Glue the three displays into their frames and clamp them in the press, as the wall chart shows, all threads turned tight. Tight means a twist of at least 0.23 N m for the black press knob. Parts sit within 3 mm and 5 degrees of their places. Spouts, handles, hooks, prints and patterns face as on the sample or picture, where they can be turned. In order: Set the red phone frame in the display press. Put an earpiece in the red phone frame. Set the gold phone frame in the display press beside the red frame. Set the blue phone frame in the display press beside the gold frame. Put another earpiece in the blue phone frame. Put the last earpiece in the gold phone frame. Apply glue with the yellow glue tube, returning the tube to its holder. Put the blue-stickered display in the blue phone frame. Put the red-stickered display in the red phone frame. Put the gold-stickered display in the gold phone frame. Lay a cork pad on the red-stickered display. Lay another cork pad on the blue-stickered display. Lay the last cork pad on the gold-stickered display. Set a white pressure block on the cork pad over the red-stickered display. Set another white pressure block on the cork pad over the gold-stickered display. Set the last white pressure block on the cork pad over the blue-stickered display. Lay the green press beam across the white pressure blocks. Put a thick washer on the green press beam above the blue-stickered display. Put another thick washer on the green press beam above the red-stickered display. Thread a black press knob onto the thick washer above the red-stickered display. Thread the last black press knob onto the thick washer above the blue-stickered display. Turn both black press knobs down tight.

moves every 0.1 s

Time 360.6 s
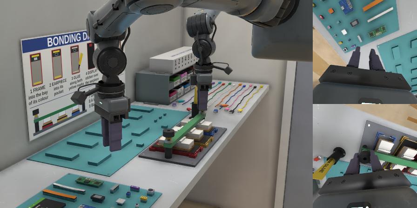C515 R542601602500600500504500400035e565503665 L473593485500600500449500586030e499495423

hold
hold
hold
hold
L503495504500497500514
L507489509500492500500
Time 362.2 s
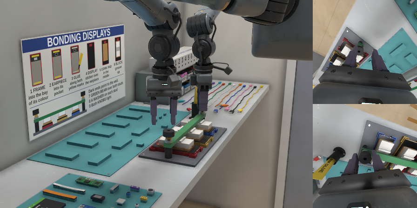C515 R542602602500600500505500400041e565503665 L506590525499600500400499492044e478490465

L514511517500485499500e495506530
L506510509500492499500
L502506503
hold
hold
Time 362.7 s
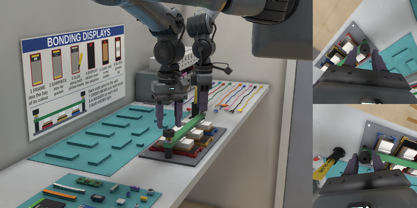C515 R542602602500600500505500400041e565503665 L510594530500600500403500477044e476493473

hold
hold
R500500500500488500500 L500501500
R500500500500474500500 L500503501
R500500500500460500500 L500503500
R500500500500449500500e498493499 L500503500
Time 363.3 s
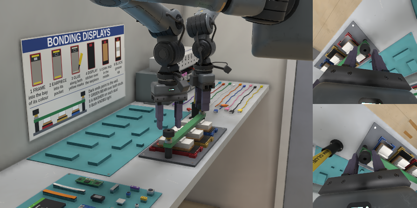C515 R542602602500600500541500409041e565503665 L510595530500600500403500477044e476494473

R500500499500445500500 L500503500
R499500500500445500500 L500503500
R500500500500444500500e498492499 L500503500
R500500500500444501500 L499503500
R500500500500444501500 L499503500
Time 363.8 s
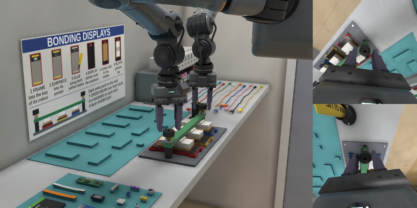C515 R542602602499600500600500491041e564499664 L510597530500600500403500477044e476495474

R500500500500444500500e498495498 L500503500
R500500500500444500500 L501503500
R500500500500444500500e496492496 L500503500
R500500500500445500500 L500503500
R500499500500445501500 L500503500
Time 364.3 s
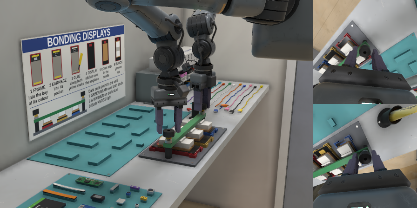C515 R542602602500600500555500583041e562495662 L510598530500600500403500477044e476496474

R500500500500444501500e498492498 L500503500
R500500500500444500500 L500503500
R499500501500444500500 L500503500
R500500500500444500500 L500503500
R501500500500445500500e500501500 L500503500
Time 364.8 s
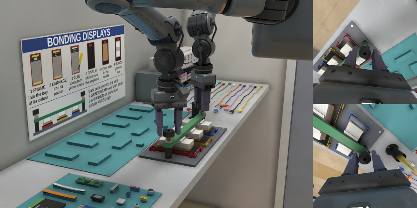C515 R542602602500600500453500588041e561492661 L510600530500600500403500477044e476497474

R500500500500446500500 L499503500
R500500500500456501500 L500503500
R500500500500468501489 L500503500500499501486
R500500500500483500500
R500500500500495500500 L500500501500500500500
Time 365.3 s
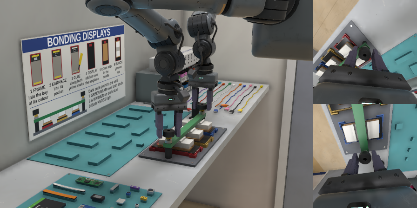C515 R542602602500600500407500536041e561492661 L510602530500600500403500476044e476498475

R499500500500499500500 L500500500
L500500500
R500500500500500500495
L500500500500500500495
hold
hold
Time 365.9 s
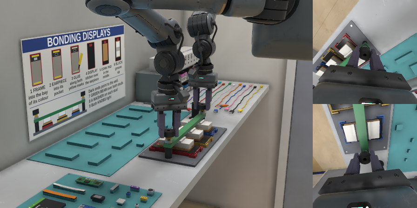C515 R542602602500600499406500535032e561492661 L510601530500600500403500476033e476498475

R500500500500511500500 L500500500500512500500
R500500500500523500500 L500500500500526500500e500495502
R500500500500533500500 L500500500500540500500
R500500500500540499500 L500500500500550500500
R500500500500544499500 L499500500500553500500e501493505
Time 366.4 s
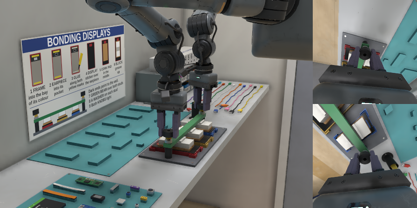C515 R542602602500600500440500580032e562494662 L510601530500600500409500542033e476497476

R500500500500546500500 L499500500500555500500
R500500500499548500500 L499500500500555500500
R500500500499548499500e502504502 L499500500500555500500e501493505
R500500500499547499500 L499500500500555500500
R500500500499548500500 L499500500500555500500
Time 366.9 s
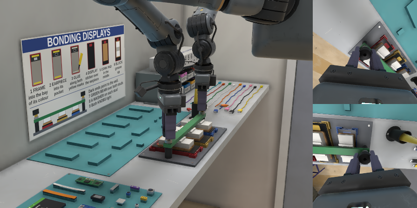C515 R542602602500600500526500597032e563497663 L510602530500600500492500600033e476493478

R500500500499548500500 L499500500500555500500e501492505
R500500500499548500500 L499500500500555501500e500501501
R500500499499548500500 L499500500500555501500
R500500499499548500500e503504502 L499500500500555500500
R500500499499547500500 L499500501500555500500
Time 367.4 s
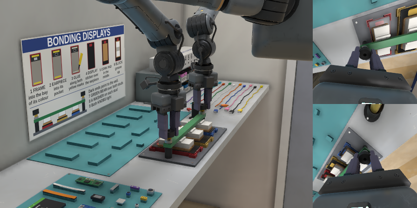C515 R542602602500600500589500546032e564500664 L510602530500600500576500565033e476492478

R500500499499547500500 L499500501500556501500e500502502
R500500499499548500500 L499500501500556500500e499505497
R499500499499548500500 L499500501500555500500
R499500499499548500500 L499500501500555500500
R499500499499547500500e503504502 L500500501500555500500
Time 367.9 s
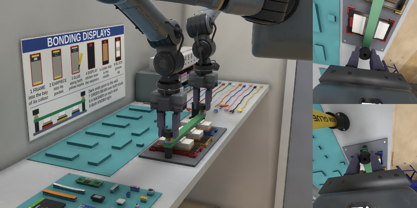C515 R542602602500600500590500457032e566503665 L510602530500600500593500464033e476492479

R499500499499547500500 L500500501500555500500e499504497
R499500499499548500500 L500500501500555500500
R499500499499546500500e503504502 L500500501500555500500
R499500499499543500500 L500500501500553500500
R499500500499536500500 L500500500500544500500
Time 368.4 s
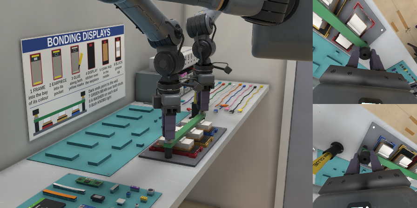C515 R542602602500600500525500403032e566506665 L510602530500600500517500401033e476491479

R499500500499527500500 L500500500500532500500
R499500500499515500500 L500500500500517500500
hold
hold
R499500500500499500510 L500500500500500500510
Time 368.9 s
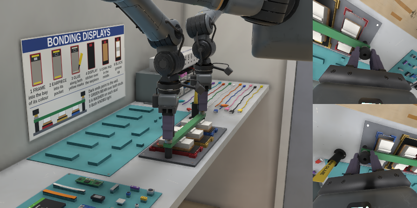C515 R542602602500600500499500400032e567507666 L510602530500600500487500401033e476491479

R499500500500499500509 L500500500500500500508
R499500500499500500500
hold
hold
hold
hold
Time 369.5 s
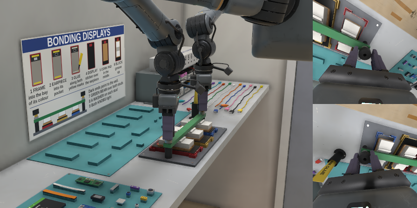C515 R542602602500600500499500400032e567507666 L510602530500600500486500401041e476491479

hold
hold
hold
R500500500500498500500 L500500500500498500500
R500500500500489500500 L500500500500488500500
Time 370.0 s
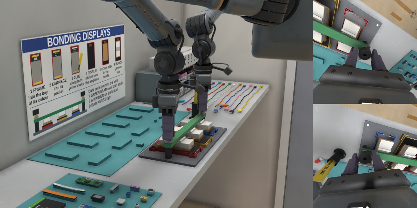C515 R542602602500600499501499400041e567507666 L510602530500600500488500401041e476491479

R500500500500479500500e498495499 L500500500500475500500
R500500500500468501500 L500500500500461500500
R500500500500460501500 L500500500500451500500e499504496
R501500500500455500500 L500500500500446500500
R500500500500453500500 L500500500500445500500
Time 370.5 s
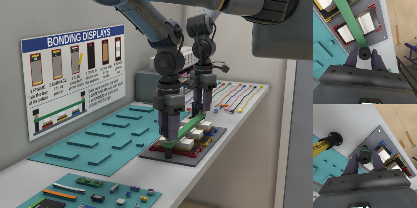C515 R542602602499600499553500415041e566505665 L510602530500600500551500414041e476493478

R500500500500453500500e497493498 L500500500500445500500
R500500500500453500500 L500500500500445500500
R499500500500452500500 L500500500500445500500e500504498
R500500500500452500500 L500500500500445500500
R500500500500452501500 L500500500500445500500
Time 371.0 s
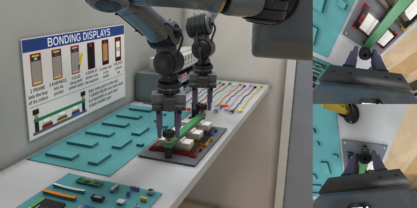C515 R542602602500600499600500499041e565502665 L510602530500600500599500513041e476497476

R500500500500453501500e497494498 L500500500500445500500
R500500500500453501500 L500500500500445501500
R500500500500452500500 L500500500500445501500e500503499
R501500500500452500500 L501500500500445500500
R500499500500453501500e498492498 L500500500500446500500
